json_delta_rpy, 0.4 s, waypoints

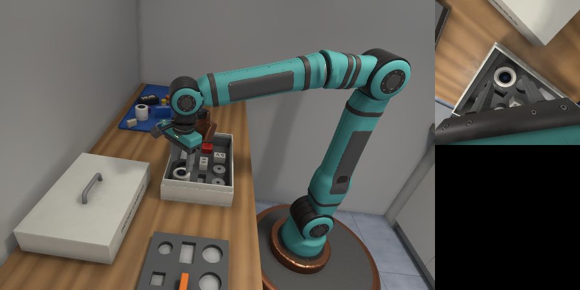R 546 223 919, 0 0 -100, 89 -46 0, 59. Base. Camera 322 850 1442, 16 -82 -55, -96 -26 12

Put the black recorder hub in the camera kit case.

{"arm": {"position": {"x": 97.3, "y": -132.3, "z": 21.1}, "rotation": {"roll": 0.1, "pitch": 0.1, "yaw": -2.3}, "grip": 0.56}}
